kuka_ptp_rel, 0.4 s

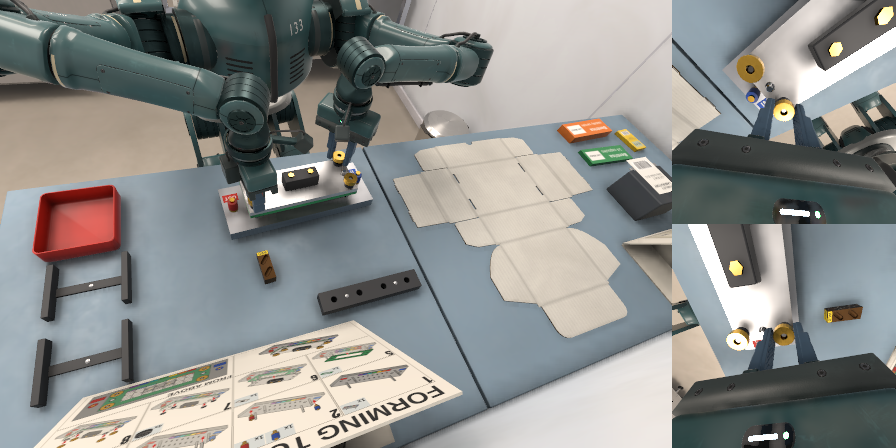R joints 129 36 -116 110 -61 79 154, 405 -132 934, 0 2 -100, 100 1 0, 27. L joints 101 29 -80 114 -75 100 -145, 358 68 935, 0 0 -100, -79 -61 0, 27. Torso joints 254. Base. Camera 769 -238 1440, -43 36 -83, 45 88 16

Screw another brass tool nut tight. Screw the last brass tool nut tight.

R: PTP_REL {A1 -1.10, A2 0.83, A3 1.36, A4 0.36, A5 -0.80, A6 0.64, A7 -7.58}
R: GRIP(37.0)
L: PTP_REL {A1 0.55, A2 0.22, A3 -0.55, A4 0.23, A5 0.25, A6 -0.55, A7 8.04}
L: GRIP(37.6)
